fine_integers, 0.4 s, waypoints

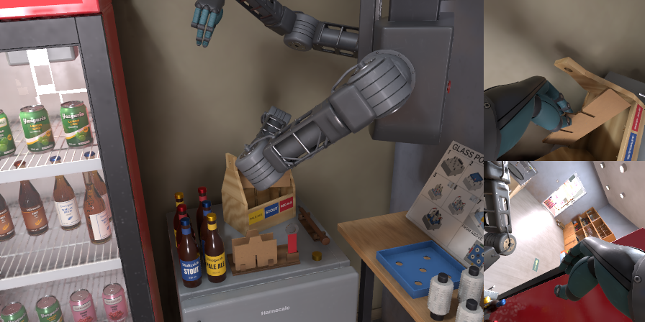R 495 145 703, 24 29 -93, -34 92 20, 30, tips 15 24 124, 23 69 125, 7 70 125, -10 40 66. L 473 -163 245, 29 8 -95, -43 90 -5, 0, tips 15 -39 124, 25 -52 126, 6 -54 125, -10 -42 56. Base. Camera -74 1145 843, 40 -83 -39, -91 -41 -6
49544,14491,70275,-4512,27912,3576,3027,1488,2417,12422,2331,6926,12530,676,6962,12535,-1005,4043,6575,47331,-16296,24482,-6411,27617,232,0,1505,-3869,12435,2482,-5183,12566,600,-5379,12503,-991,-4216,5592,0,0,0

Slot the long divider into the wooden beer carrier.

49547,14484,70276,-4513,27912,3577,3061,1496,2426,12423,2326,6973,12519,673,6969,12531,-1003,4043,6585,48864,-16540,23475,-6916,27790,-281,0,1805,-5369,11935,2082,-4182,12166,533,-4793,12163,-990,-4268,5588,3,5,1
